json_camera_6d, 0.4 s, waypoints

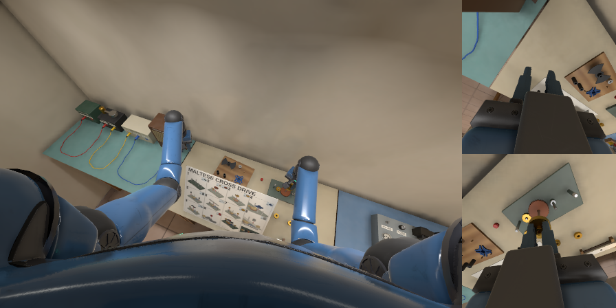R 305 159 859, 0 52 86, 72 60 -36, 14. L -244 -29 914, 0 55 84, 99 -11 7, 29. Base. Camera 941, 0 -51 -86
{"right": {"position": [0.305, 0.159, 0.859], "rotation": [0.695, -0.615, 0.372, 0.719, 0.597, -0.357], "gripper": 0.014}, "left": {"position": [-0.244, -0.029, 0.914], "rotation": [-0.130, -0.830, 0.543, 0.992, -0.109, 0.071], "gripper": 0.029}, "base": [0.000, 0.000, 0.000]}

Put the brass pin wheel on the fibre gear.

{"right": {"position": [0.305, 0.162, 0.865], "rotation": [0.689, -0.620, 0.375, 0.725, 0.591, -0.354], "gripper": 0.000}, "left": {"position": [-0.245, -0.029, 0.914], "rotation": [-0.130, -0.830, 0.543, 0.992, -0.109, 0.071], "gripper": 0.029}, "base": [0.000, 0.000, 0.000]}
